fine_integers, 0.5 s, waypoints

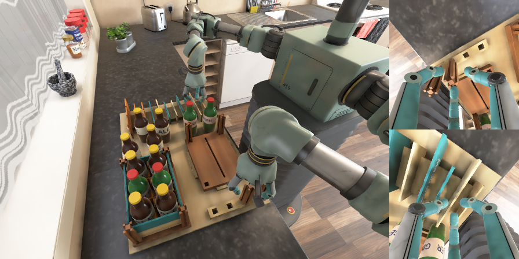R 382 -279 76, 0 -1 -100, -100 9 0, 28, tips 0 -22 146, 19 11 147, -19 11 147. L 435 208 121, 0 0 -100, 100 -9 0, 46, tips 0 31 147, 27 -16 146, -27 -16 147. Base. Camera 659 373 607, -26 -64 -72, -92 40 -2
38215,-27915,7615,21176,-23153,74,2791,0,-2182,14645,1923,1079,14655,-1915,1082,14655,43477,20837,12130,-23220,-21143,28,4579,0,3064,14682,2683,-1569,14644,-2670,-1570,14658,0,0,0

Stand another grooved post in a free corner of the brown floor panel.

38221,-27919,7606,21216,-23211,-15,2699,0,-2164,14675,1907,1079,14711,-1904,1074,14711,43508,20819,11773,-23291,-21126,-34,3638,0,2564,14882,2283,-1369,14743,-2270,-1270,14758,-2,-4,-4
